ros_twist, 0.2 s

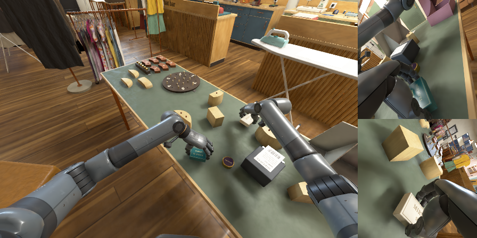R 718 -367 47, 22 -27 -94, 77 64 -1, 51, tips 17 12 124, 26 79 125, 6 79 124, -15 73 121. L 474 -70 45, -2 -13 -99, 18 97 -14, 71, tips 17 -2 124, 27 -89 125, 6 -90 125, -16 -90 121. Base. Head 3 46. Camera 132 4 626, 70 3 -72, 5 -100 0

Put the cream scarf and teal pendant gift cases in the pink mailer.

right_twist: {linear: {x: 0.000, y: 0.004, z: 0.194}, angular: {x: 0.00, y: 0.00, z: 0.00}}
right_gripper: {position: 0.036}
right_thumb: {thumb_x: 0.000, thumb_y: 0.000, thumb_z: 0.000}
right_index: {index_x: 0.000, index_y: 0.000, index_z: 0.000}
right_middle: {middle_x: 0.000, middle_y: 0.000, middle_z: 0.000}
right_ring: {ring_x: 0.000, ring_y: 0.000, ring_z: 0.000}
left_twist: {linear: {x: -0.002, y: -0.002, z: 0.205}, angular: {x: 0.00, y: 0.00, z: 0.00}}
left_gripper: {position: 0.056}
left_thumb: {thumb_x: 0.000, thumb_y: 0.000, thumb_z: 0.000}
left_index: {index_x: 0.000, index_y: 0.000, index_z: 0.000}
left_middle: {middle_x: 0.000, middle_y: 0.000, middle_z: 0.000}
left_ring: {ring_x: 0.000, ring_y: 0.000, ring_z: 0.000}
cmd_vel: {linear: {x: 0.000, y: 0.000}, angular: {z: 0.00}}
head: {pan: 0.00, tilt: 0.00}
